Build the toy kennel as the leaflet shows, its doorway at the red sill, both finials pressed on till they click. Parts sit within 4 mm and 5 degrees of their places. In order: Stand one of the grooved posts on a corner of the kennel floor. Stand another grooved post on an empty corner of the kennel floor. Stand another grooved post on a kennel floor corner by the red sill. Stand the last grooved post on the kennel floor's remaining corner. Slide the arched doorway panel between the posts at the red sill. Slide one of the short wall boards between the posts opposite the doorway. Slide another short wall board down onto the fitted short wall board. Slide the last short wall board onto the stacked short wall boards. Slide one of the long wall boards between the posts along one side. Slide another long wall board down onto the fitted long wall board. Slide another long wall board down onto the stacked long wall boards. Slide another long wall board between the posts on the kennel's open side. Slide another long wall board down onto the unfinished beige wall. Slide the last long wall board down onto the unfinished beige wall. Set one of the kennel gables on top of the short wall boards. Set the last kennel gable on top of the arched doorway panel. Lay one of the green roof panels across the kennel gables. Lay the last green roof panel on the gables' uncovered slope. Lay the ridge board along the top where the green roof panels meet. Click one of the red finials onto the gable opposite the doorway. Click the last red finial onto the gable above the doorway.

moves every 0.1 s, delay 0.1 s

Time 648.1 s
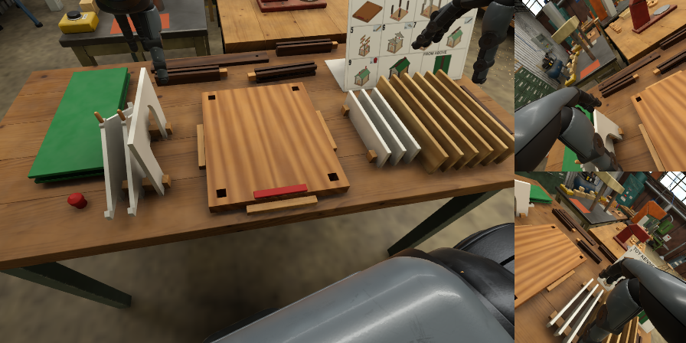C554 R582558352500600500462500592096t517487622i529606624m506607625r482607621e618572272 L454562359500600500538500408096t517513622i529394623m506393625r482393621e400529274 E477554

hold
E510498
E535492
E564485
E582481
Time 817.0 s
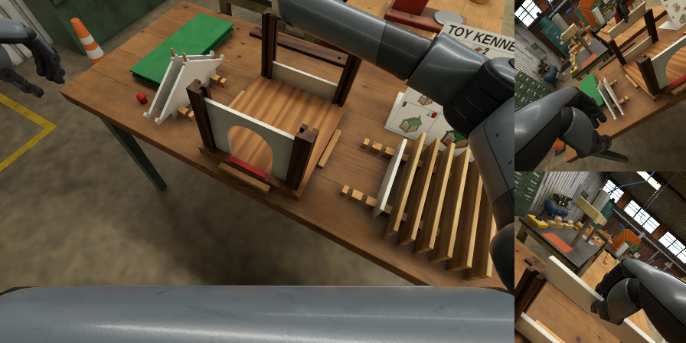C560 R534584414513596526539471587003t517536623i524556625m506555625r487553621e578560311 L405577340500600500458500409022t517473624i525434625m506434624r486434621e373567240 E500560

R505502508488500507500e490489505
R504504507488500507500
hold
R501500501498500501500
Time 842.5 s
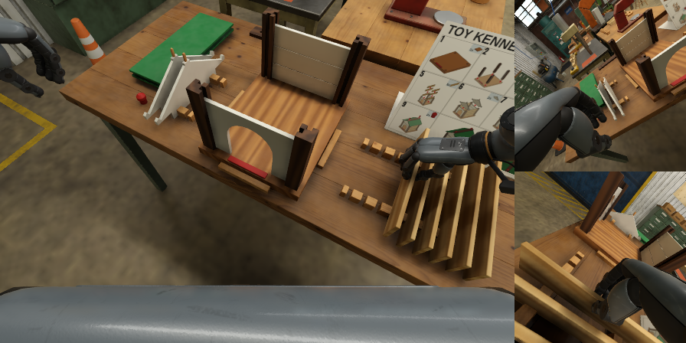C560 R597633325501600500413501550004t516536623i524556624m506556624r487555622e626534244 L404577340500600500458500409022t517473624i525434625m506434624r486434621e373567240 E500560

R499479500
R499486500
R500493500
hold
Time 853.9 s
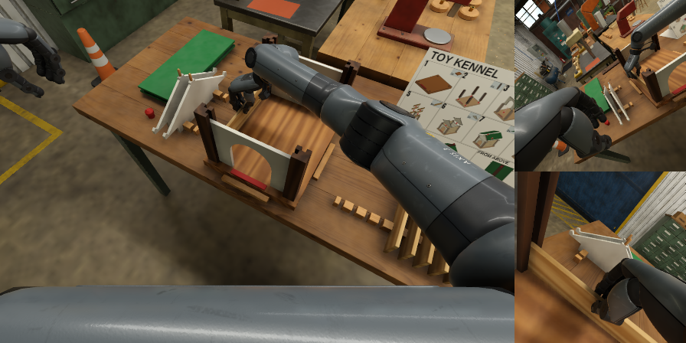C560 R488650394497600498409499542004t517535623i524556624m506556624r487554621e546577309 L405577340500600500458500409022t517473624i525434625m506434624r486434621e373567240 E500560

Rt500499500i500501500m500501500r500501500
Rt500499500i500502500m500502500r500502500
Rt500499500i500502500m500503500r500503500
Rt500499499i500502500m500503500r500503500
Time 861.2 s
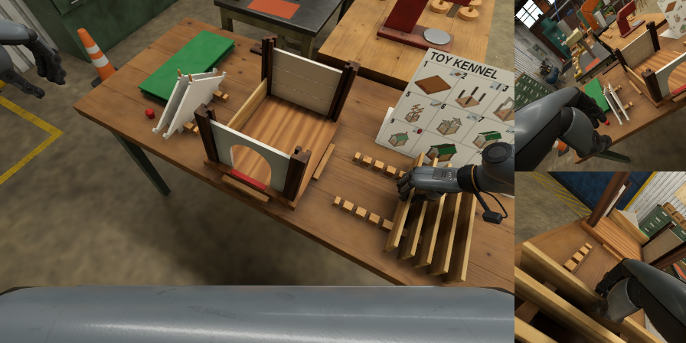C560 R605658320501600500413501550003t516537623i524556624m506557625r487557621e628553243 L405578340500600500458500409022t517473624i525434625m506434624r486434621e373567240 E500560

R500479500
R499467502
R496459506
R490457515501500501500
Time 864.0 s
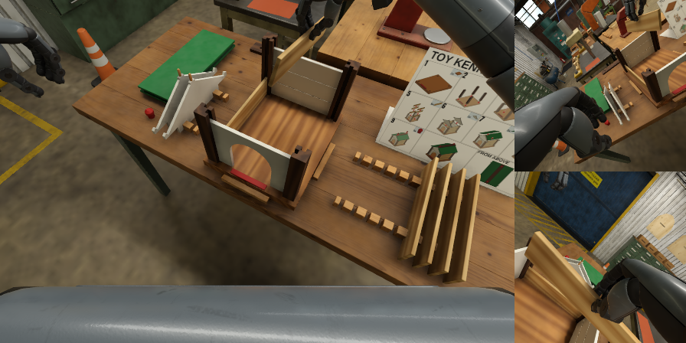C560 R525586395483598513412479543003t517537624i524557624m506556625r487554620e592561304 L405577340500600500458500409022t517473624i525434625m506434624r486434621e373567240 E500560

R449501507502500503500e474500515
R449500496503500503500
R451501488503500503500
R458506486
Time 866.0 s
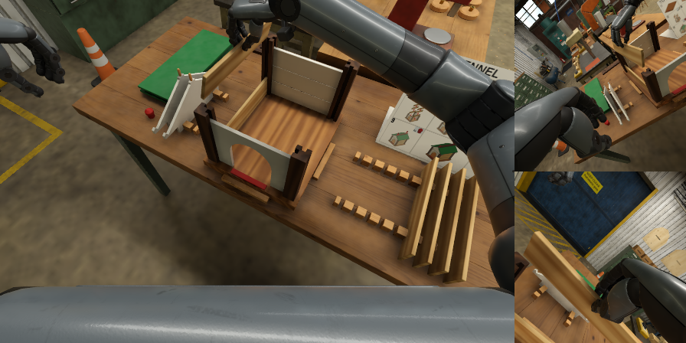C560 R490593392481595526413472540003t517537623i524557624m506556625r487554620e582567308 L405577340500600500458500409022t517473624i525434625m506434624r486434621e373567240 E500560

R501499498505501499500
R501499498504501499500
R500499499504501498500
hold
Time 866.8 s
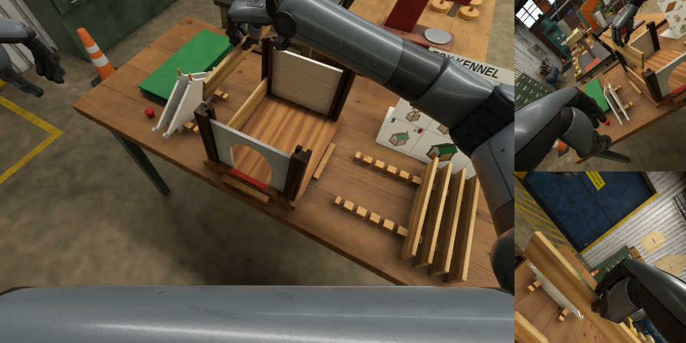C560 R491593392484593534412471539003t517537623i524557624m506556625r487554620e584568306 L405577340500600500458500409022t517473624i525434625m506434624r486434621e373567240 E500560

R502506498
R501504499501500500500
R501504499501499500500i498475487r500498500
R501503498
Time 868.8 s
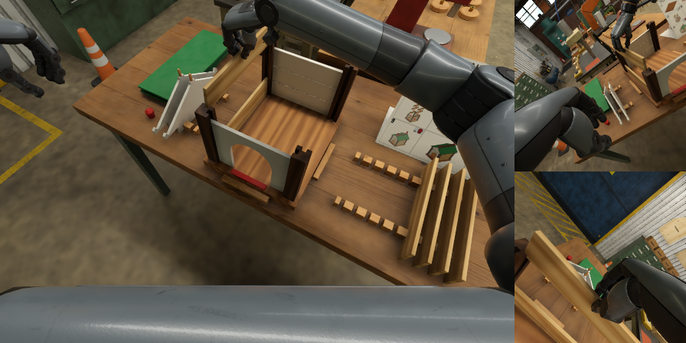C560 R489599393501598521409492541003t517537623i524557624m506556625r487554621e574562312 L405578340500600500458500409022t517473624i525434625m506434624r486434621e374567240 E500560

hold
hold
hold
hold
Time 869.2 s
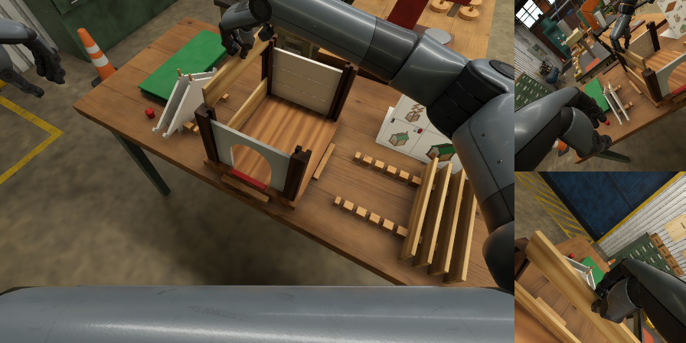C560 R488599393501598521409492541003t517537623i524557624m506556625r487554621e573562312 L404577340500600500458500409022t517473624i525434625m506434624r486434621e373567240 E500560

R499501500499500498500
R498503500499500496500
R498507500499500496500
R499511500499500496500
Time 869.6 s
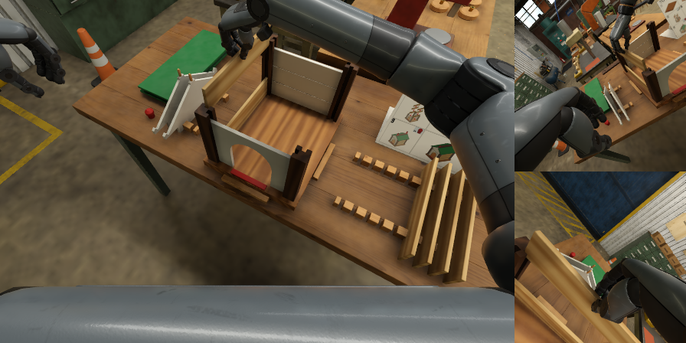C560 R488600393504598520409496541003t517537623i524557624m506556625r487554621e571562313 L405577340500600500458500409022t517473624i525434625m506434624r486434621e373567240 E500560

R500519501
R500527500
R500533500
R500535499
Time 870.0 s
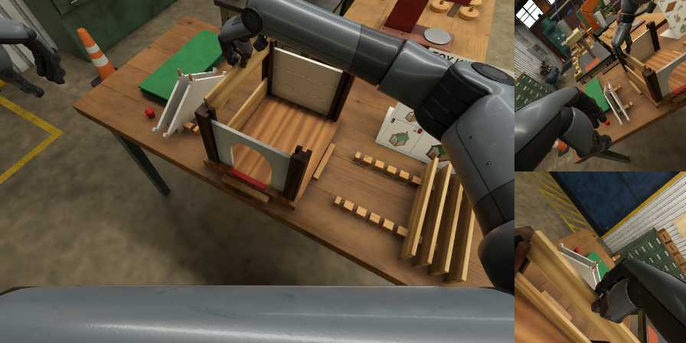C560 R488610393507598519409499541003t517537623i524557624m506556625r487554621e570566312 L405577340500600500458500409022t517473624i525434625m506434624r486434621e373567240 E500560

R501535499
R500534499
R500528500
R501522500
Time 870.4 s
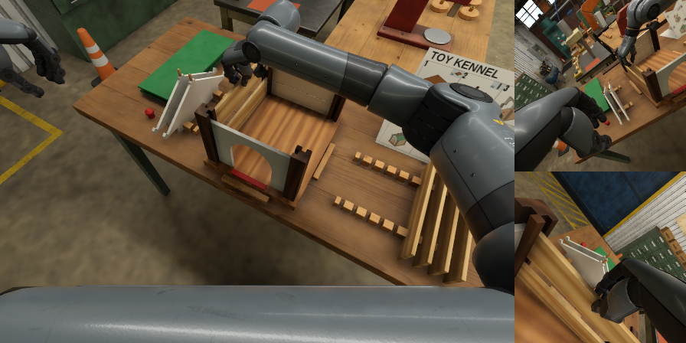C560 R488625393507598519409499541003t517537623i524557624m506556625r487554621e568572311 L405577340500600500458500409022t517473624i525434625m506434624r486434621e373567240 E500560

R501515500
R501510499e499501500
R500504499
R501501500
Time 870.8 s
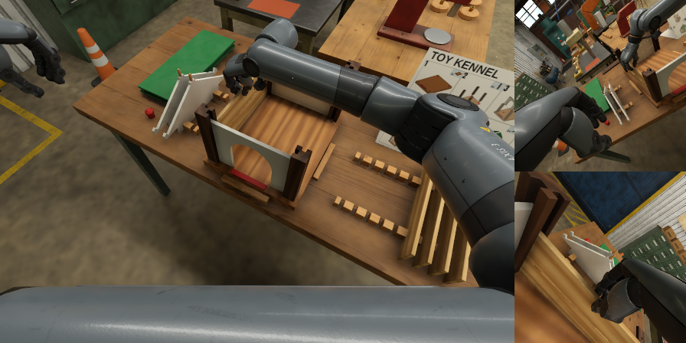C560 R488631393507598519409499541003t517537623i524557624m506556625r487554621e567574310 L405577340500600500458500409022t517473624i525434625m506434624r486434621e373567240 E500560

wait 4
Rt504523491i499486495m500493497
Rt499500500i500499500m500499500r500499500
Rt500499500i500501500m500501500r500501500
Rt500499500i500501500m500502500r500502500
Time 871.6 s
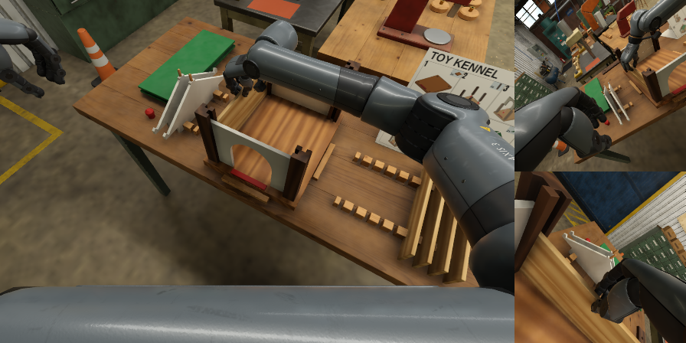C560 R488631393507598519409499541006t516535624i525559625m506557625r487554621e567574310 L405578340500600500458500409022t517473624i525434625m506434624r486434621e373567240 E500560

Rt500499499i500502499m500502499r500503500
Rt500498499i500502499m500503499r500503500
Rt500491500i501509500m500507500r499509500
Rt500493500i501510500r499509500
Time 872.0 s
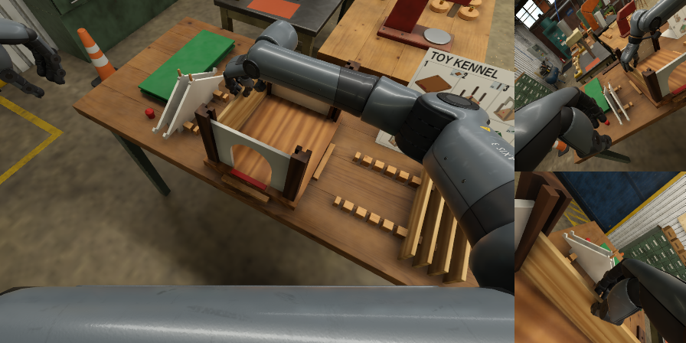C560 R488631393507598519409499541012t516533623i525562624m506560624r486558621e567574310 L405578340500600500458500409022t517473624i525434625m506434624r486434621e373567240 E500560

Ri501506500
Ri500499500
hold
Ri500497500
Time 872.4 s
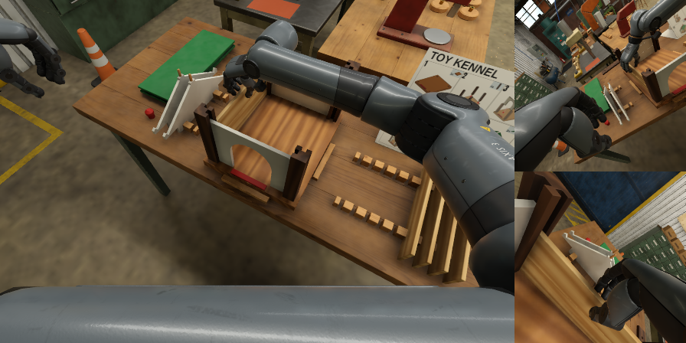C560 R488631393507598519409499541023t516527623i525568624m506566625r486566621e567574310 L405578340500600500458500409022t517473624i525434625m506434624r486434621e373567240 E500560

hold
hold
R499487497t501502500m500498499r500499500
R501474494t501510498i500495499m500496499
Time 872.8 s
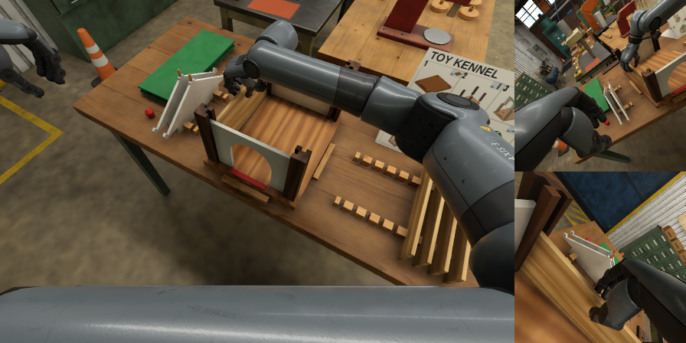C560 R488630393507598519409499541022t517527623i525566624m506566625r486566621e568573310 L405578340500600500458500409022t517473624i525434625m506434624r486434621e373567240 E500560

R513466488499500500500t500502500i500499500m500498500
R526465482t501510498i500495499m500497499
R534464479498501501500t500496501i500501501m500502500
R537464477m500502500
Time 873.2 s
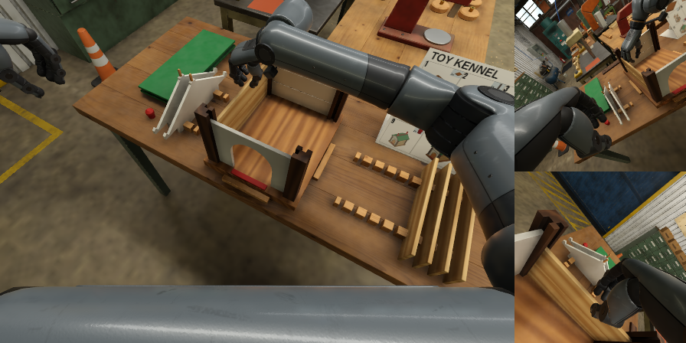C560 R497614386507598518409499542011t517535622i525562624m506563624r486565621e581569308 L405578340500600500458500409022t517473624i525434625m506434624r486434621e373567240 E500560

R539466476498501501500e542484484
R540469476497501500500e540483481
R541474475497501500500e539484477
R543479473497501501500
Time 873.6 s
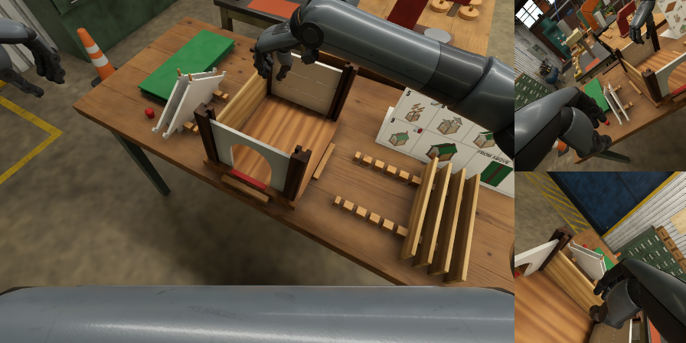C560 R514601376506599515410499543019t517529623i525564625m506565624r486565621e599562299 L405577340500600500458500409022t517473624i525434625m506434624r486434621e373567240 E500560

R546485471
R548490471497501500500
R548496471497501500500
R548499471
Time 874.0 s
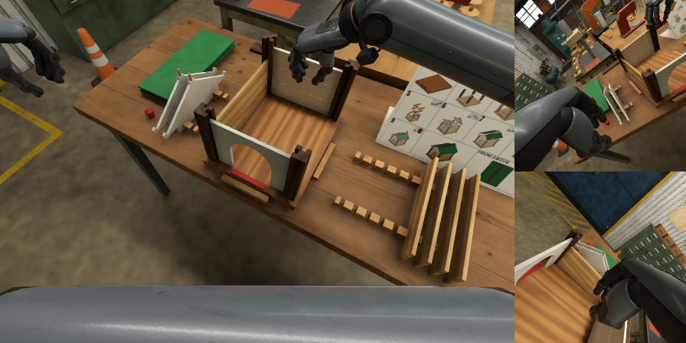C560 R534596364505599513411499545019t517529623i525564625m506565624r486565621e614556284 L405577340500600500458500409022t517473624i525434625m506434624r486434621e373567240 E500560

R548500471497500501500
R548500471497501501500
R548501470e517462451
R548501470498501500500
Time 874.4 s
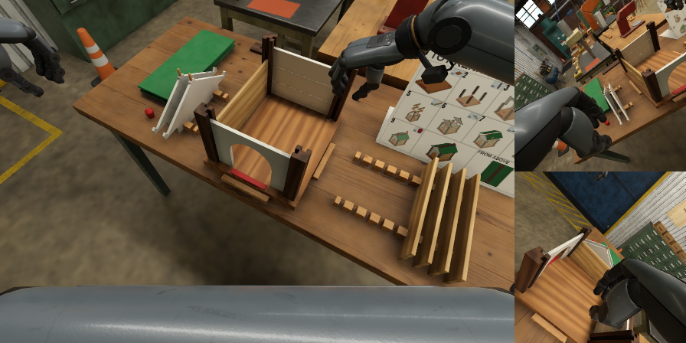C560 R554596351504599510411499546019t517529623i525564625m506565624r486565621e624544263 L405577340500600500458500409022t517473624i525434625m506434624r486434621e373567240 E500560

R548500471497501501500
R548502471497501501500
R547507472
R546513473497501500500
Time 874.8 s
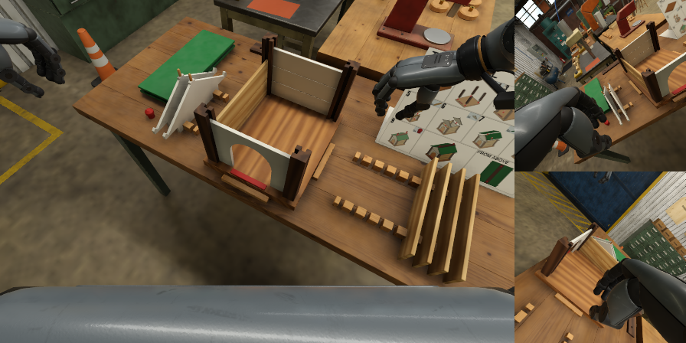C560 R575597339503600508412499547019t517529623i525564625m506565624r486565621e623523246 L405577340500600500458500409022t517473624i525434625m506434624r486434621e373567240 E500560

R544521474
R542528476497501501500
R537535479
R533540481498501500500
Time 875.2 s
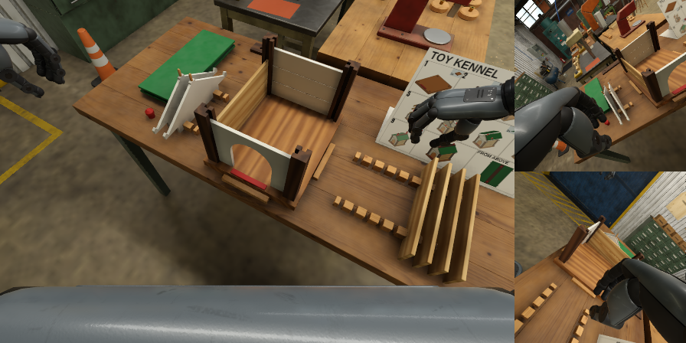C560 R593609328502600505412500548019t517529623i525564625m506565624r486565621e620516241 L405577340500600500458500409022t517473624i525434625m506434624r486434621e373567240 E500560

R530543482498501500500
R529544482498501500500
R528544483498501500500
R526543484498501500500
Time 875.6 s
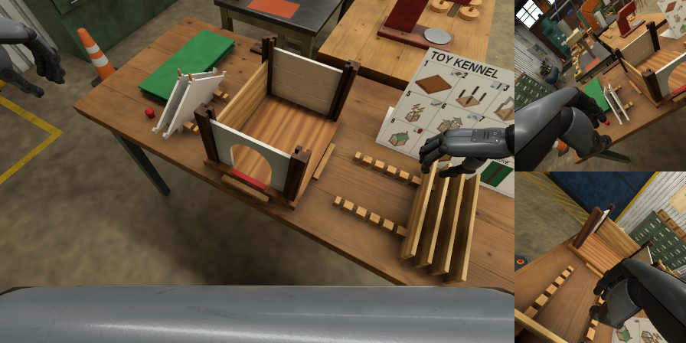C560 R605628320502600502413501549019t517529623i525564625m506565624r486565621e623523243 L405577340500600500458500409022t517473624i525434625m506434624r486434621e373567240 E500560

R522542486
R516539490499500500500
R509533495
R503526498
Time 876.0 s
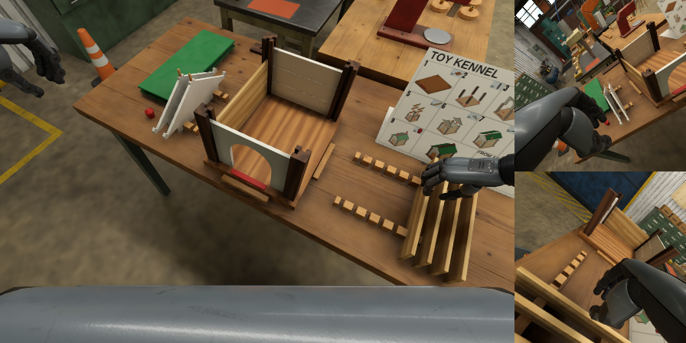C560 R612645315501600500413501550019t517529623i525564625m506565624r486565621e626533247 L405577340500600500458500409022t517473624i525434625m506434624r486434621e373567240 E500560

R501514499
hold
hold
hold
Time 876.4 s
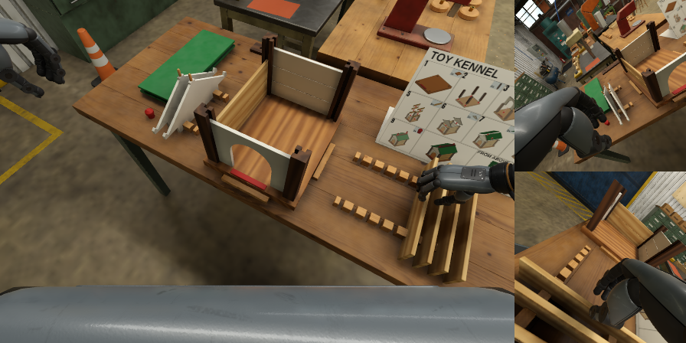C560 R613648315502600500413501550019t517529623i525564625m506565624r486565621e626535247 L405577340500600500458500409022t517473624i525434625m506434624r486434621e373567240 E500560

R500508501
R501515501
R501517500
R501515500
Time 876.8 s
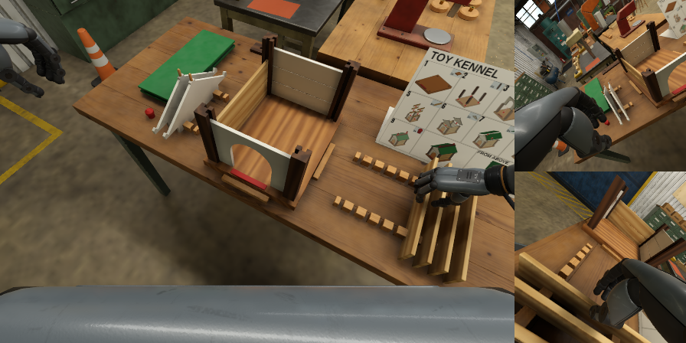C560 R613653315502600500413501550019t517529623i525564625m506565624r486565621e627539248 L405577340500600500458500409022t517473624i525434625m506434624r486434621e373567240 E500560

R500513500
R500509500
R500505500
R500502500
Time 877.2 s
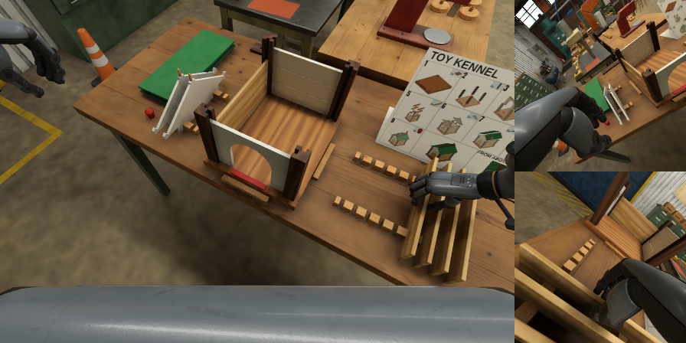C560 R613657315502600500413502549019t517529623i525564625m506565624r486565621e627543249 L405577340500600500458500409022t517473624i525434625m506434624r486434621e373567240 E500560

hold
hold
Rt500502500i500496500m500498500r500498500
Rt500504500i499494500m500495500r500496500
Rt500504500i499494499r500496500
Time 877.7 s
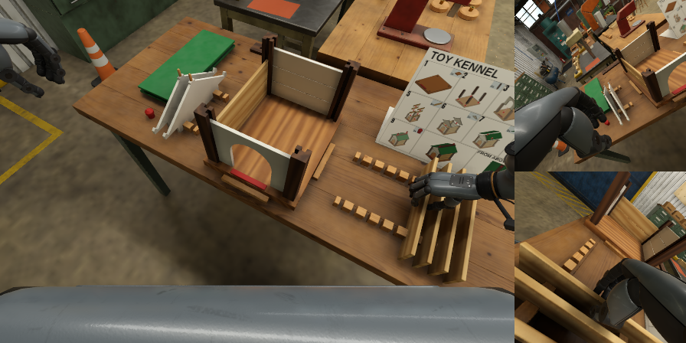C560 R613658315502600500413502550015t517531623i525561625m506563624r486563621e627543249 L405577340500600500458500409022t517473624i525434625m506434624r486434621e373567240 E500560

Rt500504500i499494499m500495500r500496500
Rt500504500i499495500m500495500r500496500
Rt500499500i500499500m500495500r500496500
Ri500501500m500495500r500496500
